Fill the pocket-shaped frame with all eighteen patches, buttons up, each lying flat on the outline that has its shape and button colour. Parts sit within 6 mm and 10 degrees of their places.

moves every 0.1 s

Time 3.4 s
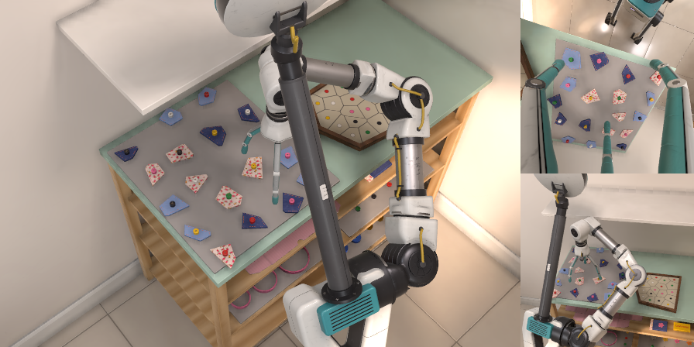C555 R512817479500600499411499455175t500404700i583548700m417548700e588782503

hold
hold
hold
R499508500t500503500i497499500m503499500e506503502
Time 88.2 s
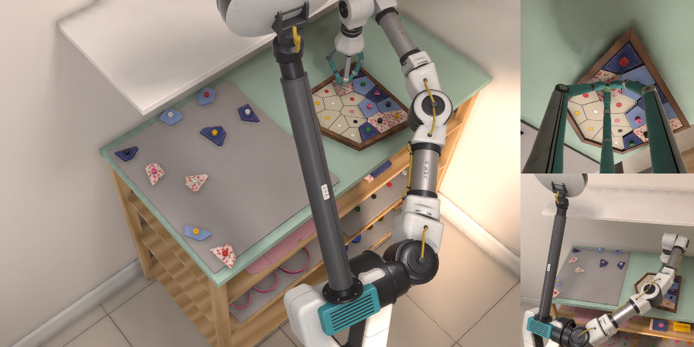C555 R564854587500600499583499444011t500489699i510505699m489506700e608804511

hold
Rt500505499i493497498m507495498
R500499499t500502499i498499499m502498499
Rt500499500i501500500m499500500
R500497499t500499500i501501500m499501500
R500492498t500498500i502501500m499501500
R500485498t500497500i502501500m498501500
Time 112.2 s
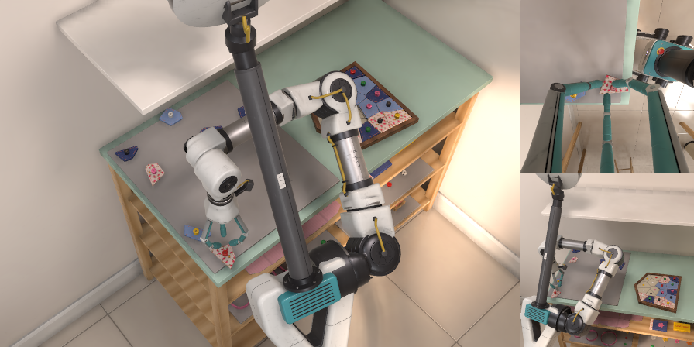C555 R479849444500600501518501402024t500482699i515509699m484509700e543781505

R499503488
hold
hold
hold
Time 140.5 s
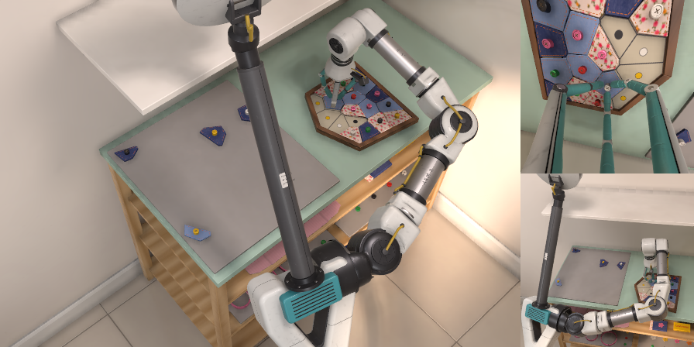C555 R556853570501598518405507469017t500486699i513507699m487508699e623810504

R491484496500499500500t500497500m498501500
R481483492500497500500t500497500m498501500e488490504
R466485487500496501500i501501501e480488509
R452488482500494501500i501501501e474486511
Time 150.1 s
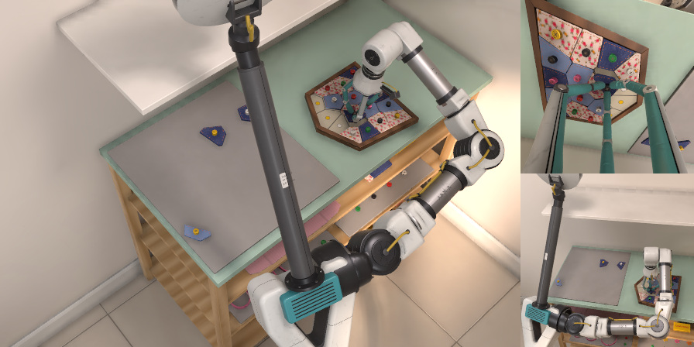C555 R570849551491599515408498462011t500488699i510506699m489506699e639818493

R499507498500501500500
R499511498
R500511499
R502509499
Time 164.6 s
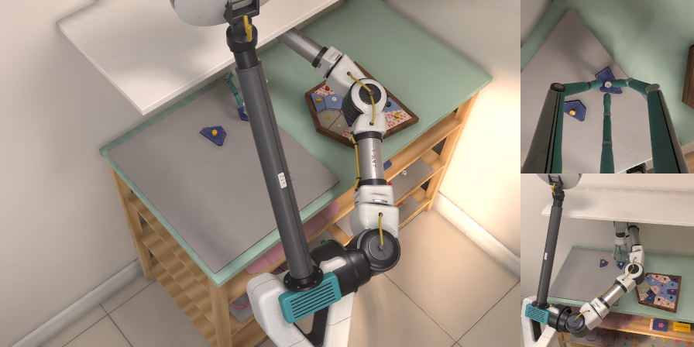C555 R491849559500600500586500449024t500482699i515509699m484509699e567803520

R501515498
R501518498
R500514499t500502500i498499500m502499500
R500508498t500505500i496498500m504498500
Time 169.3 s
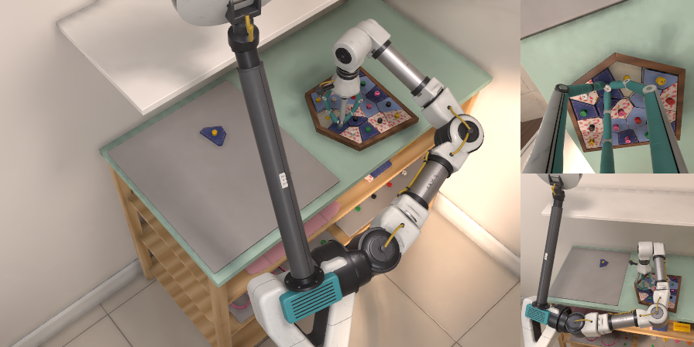C555 R559854547500600500510500600011t500489699i510506699m490506699e628816503

R500500498500500500500
hold
Rt500503499i496497499m504497499
R500499499t500501500i499500500m500500501
Rt500499500i501501500m499501500
R500498499t500498500i501501500m498501500
R500495498t500498500i502501500m498501500
R499490498t500497500i502502500m497502500
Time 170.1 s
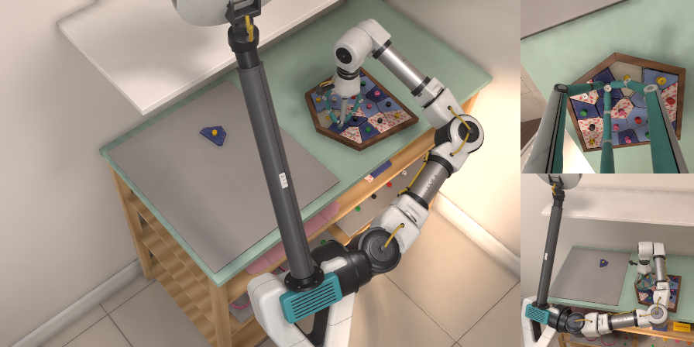C555 R559854547500600500510500600015t500487699i512507699m488508699e628816503

R495485498500502500500t500496500i503502500m497502500
R487481497500505500500t500496500m497501500
R475481497500510500500
R461484495500515500500i501500500e474485514
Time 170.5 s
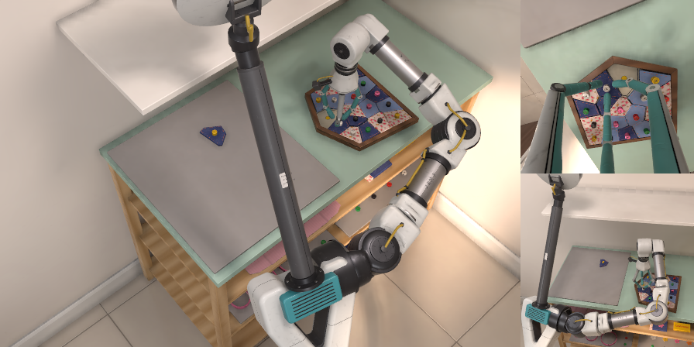C555 R556849547500600500514500599023t500482699i515509699m485509699e624814504

R446489493500520500500
R434494492500525500500
R426497491501528500500
R422499491501530500500
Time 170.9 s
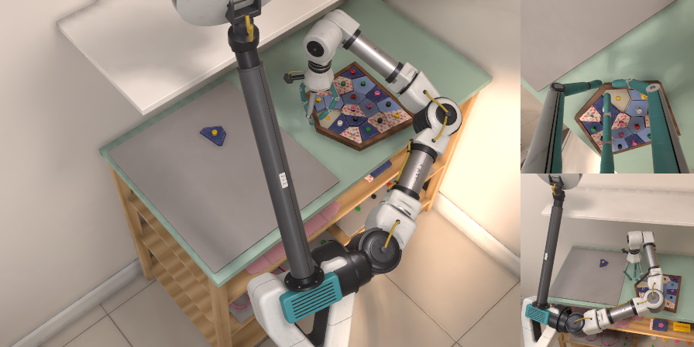C555 R536847545501600500539500592023t500482699i515509699m484509699e611808511

R422499491501530500500e440485519
R422499491500530501500e440485515
R422499491500530501500
R422498490500530501500
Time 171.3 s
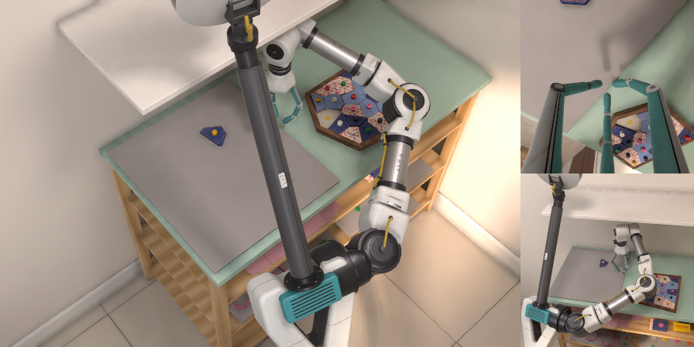C555 R511847543501600500568500574023t500482699i515509699m484509699e591802517

R422499491501530501500
R422499490501530501500
R426500491501529501500
R432503491501527501500
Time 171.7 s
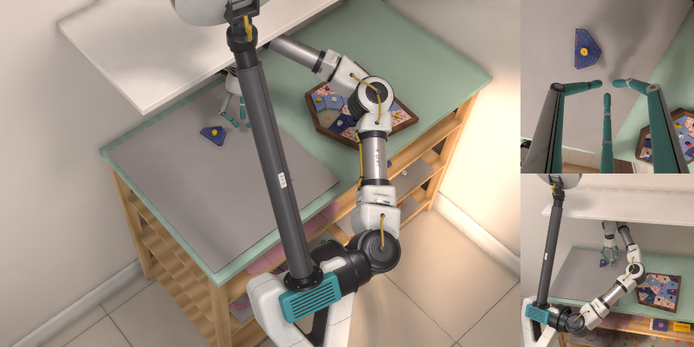C555 R485847541500600500588500547023t500482699i515509699m484509699e568799518

R444506493501522500500
R457507494501517500500
R472506496501511501500
R485503497
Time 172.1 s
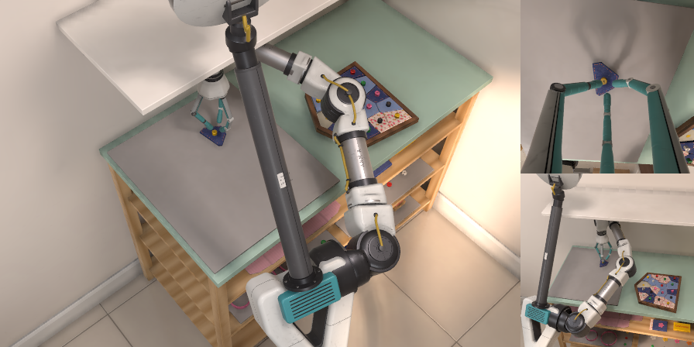C555 R469849539501600500596499527023t500482699i515509699m484509699e553799517

hold
hold
R500499499500500500500
R500499499
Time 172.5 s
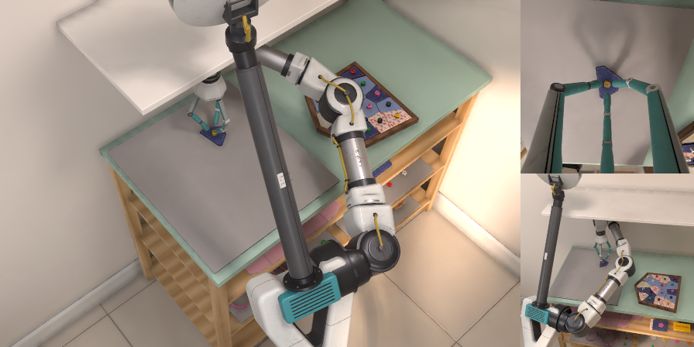C555 R468849539500600500597500525023t500482699i515509699m484509699e552799517

hold
R500500498
R499507498e499503501
R499515498
R499517499
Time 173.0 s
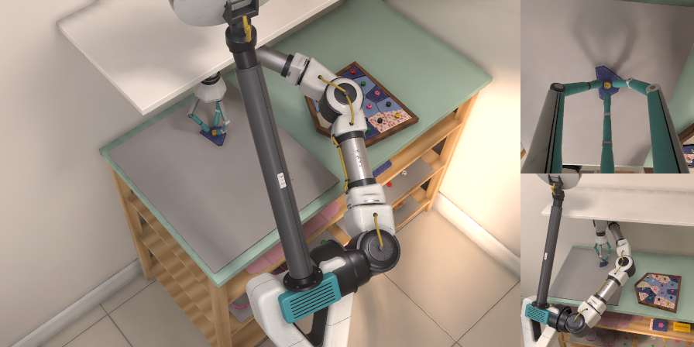C555 R468851539500600500597500525023t500482699i515509699m484509699e552799517

R500514499t500502500i498499500m502499500
R500508499t500504500i496498500m504498500
Rt500504500m504498500
R500501498t500504500i496498500m504498500
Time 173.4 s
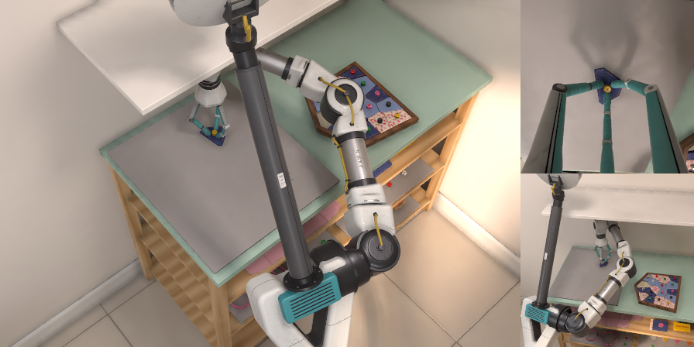C555 R468855539500600500597500525016t500486699i512508699m487507699e553801518

Rt500504500i496498500m504498500
Rt500504500i496497500m504497500
Rt500501500i499499500m501499500
Rt500504498i494496497m506496497
Rt500506497i491495496m509495496
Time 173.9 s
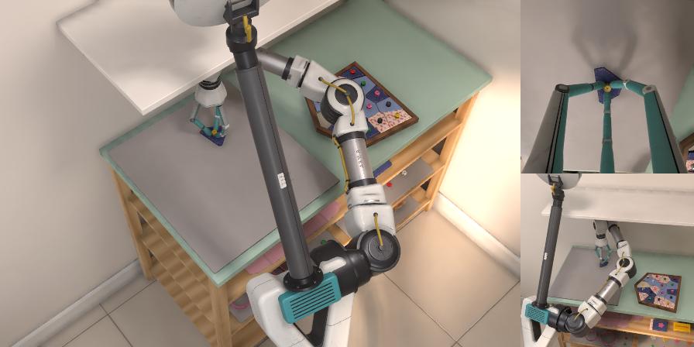C555 R468855539500600500597500525012t500488699i511506699m489506699e553801518

hold
hold
R499493499
R501487499
R508479500500495500500
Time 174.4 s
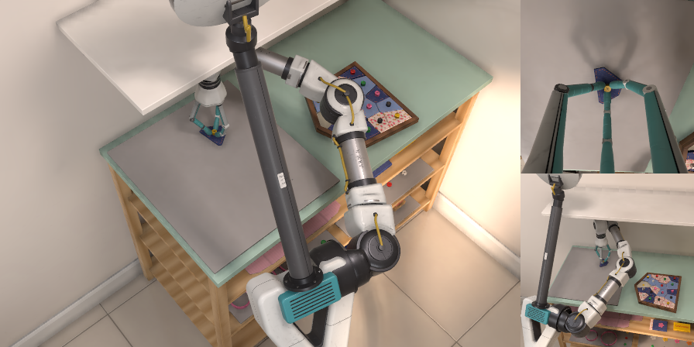C555 R468854539500600500597500525011t500489699i510506699m490506699e553801518

R518475502500490500500
R534478506500481500500
R548483509500473500500
R564489512500464500500
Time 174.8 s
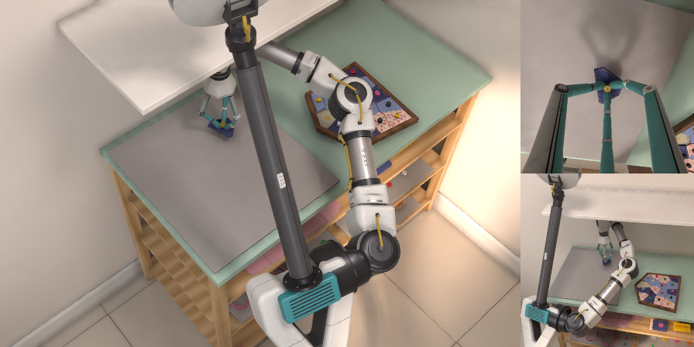C555 R477848541500600500591500541011t500489699i510506699m490506699e560799518

R574494514500458500500
R580498515500454499500e569513501
R582499515500453499500e569514497
R582499515500453499500e566513493
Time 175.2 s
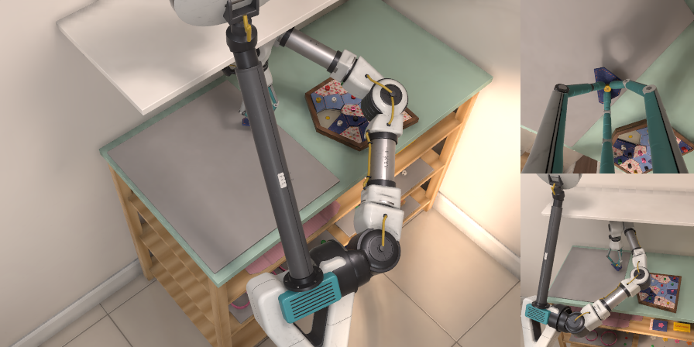C555 R502847546499600501561500579011t500489699i510506699m490506699e583802518

R582499515500453499500
R582499516500453499500
R580498515500453499500
R575500514499456499500
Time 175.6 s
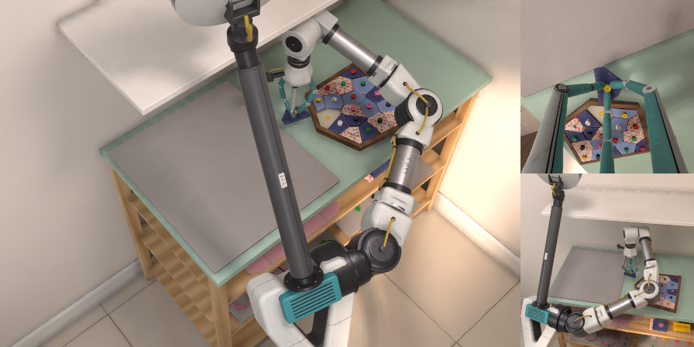C555 R529846551499600501513500599011t500489699i510506699m490506699e604807514

R566503512500461499500
R552504510500469499500
R538504506500478499500
R522502503500487499500
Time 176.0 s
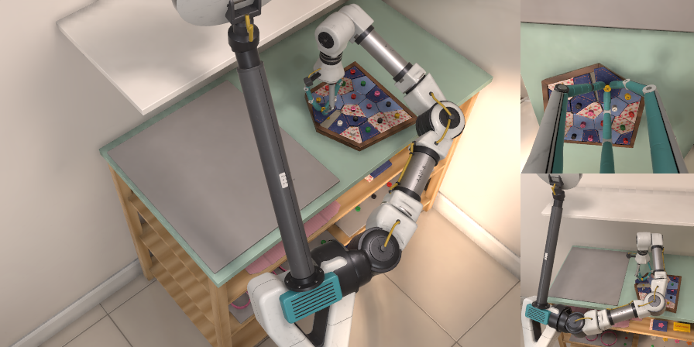C555 R548848555499600500474500597011t500489699i510506699m490506699e616812509

hold
hold
hold
hold
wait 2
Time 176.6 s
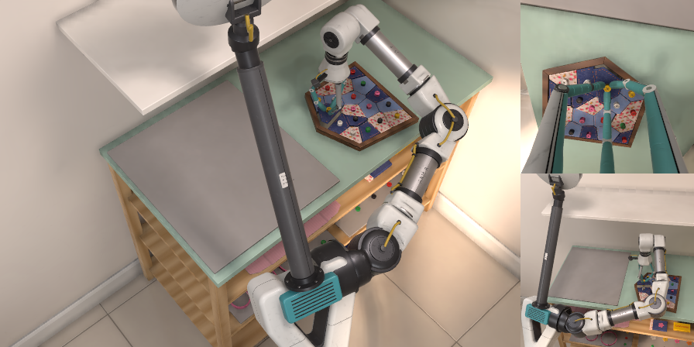C555 R551849555500600500469500595011t500489699i510506699m490506699e618812508

R499499499
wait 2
R499504499500499500500
R499509498
R499512498e503503499
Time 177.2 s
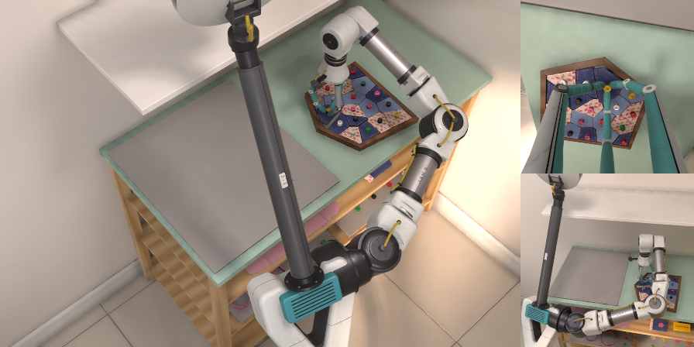C555 R551851555500600500469500595011t500489699i510506699m490506699e618813509

R500512498500499500500e504505499
R500509498e503503499
R500507499
hold
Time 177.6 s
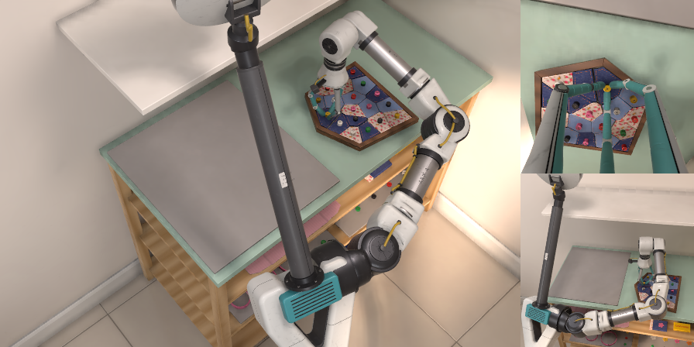C555 R551854555500600500468500595011t500489699i510506699m490506699e619814508

Ri491497498
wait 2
Rt500503500i496498499m504498499
R500499499t500499500i501500500m501500500
Rm499500500
R500497499t500498500i501501500m498501500
R499493498t500498500i502501500m498501500
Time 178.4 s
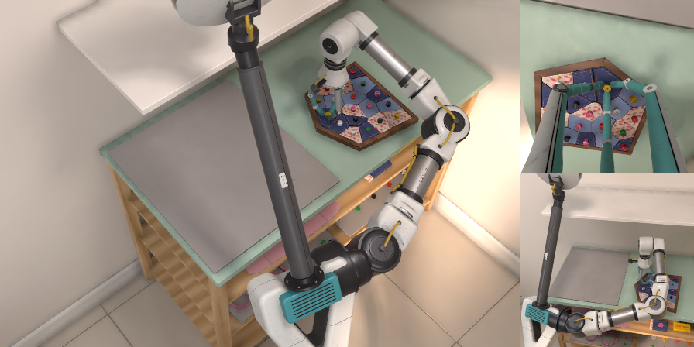C555 R551854555500600500468500595015t500487699i512507699m488507699e619814508

R499487498t500497500i503502500m497502500
R500480496t500497500i503502500
R500476494t500497500i503502500m498501500
R502471484t500492500i507504500m494504500
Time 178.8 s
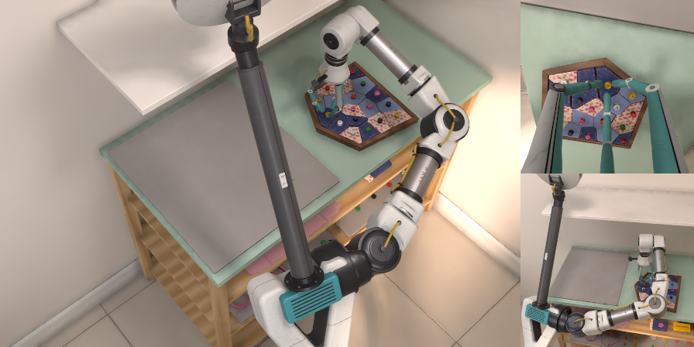C555 R551848554500600500468500595022t500483699i515509699m485509699e618812508

R503468473t500487500i511506500m489506500
R505466459t500484500i514508500m485508500
R507467452t500488500i511506500m489506500e519474478
R507474453e519476478
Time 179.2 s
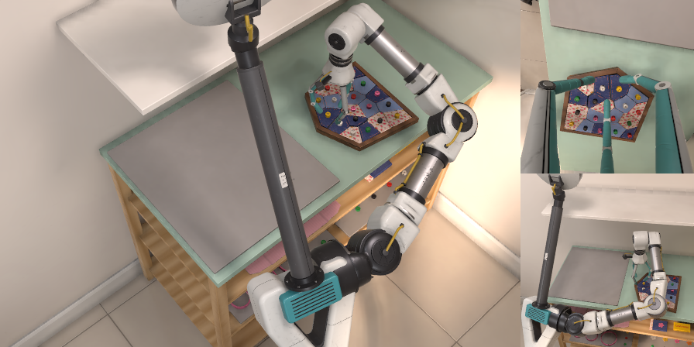C555 R552838542500600500468500595057t500465699i530517699m470517699e621807504

R506481461e515482482
R503489475
R501495487
hold
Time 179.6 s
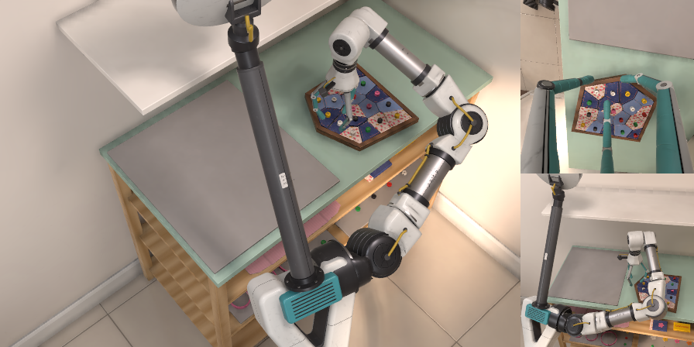C555 R553834534500600500468500595059t500464699i531518699m469518699e625802499

hold
hold
hold
hold
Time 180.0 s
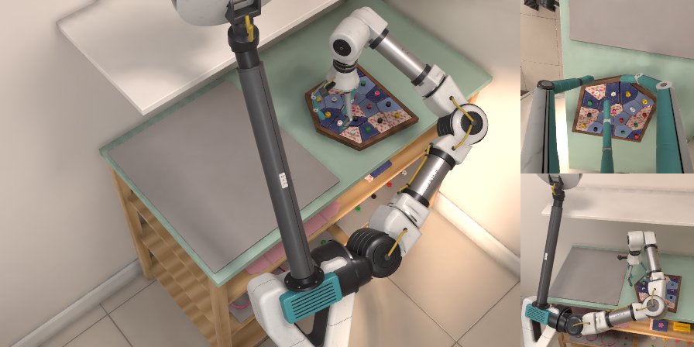C555 R554834534500600500468500595059t500464699i531518699m469518699e625802499

hold
hold
hold
hold
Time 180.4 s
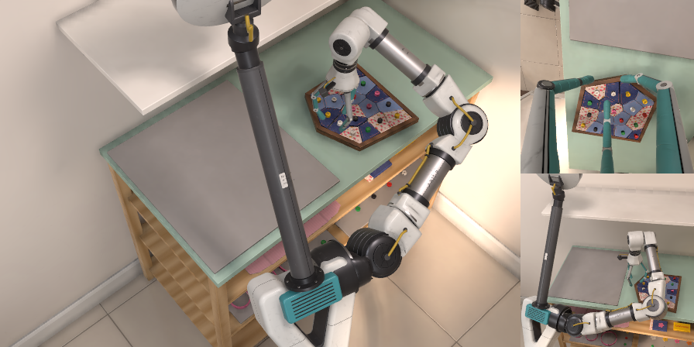C555 R554834534500600500468500595059t500464699i531518699m469518699e625802499

done
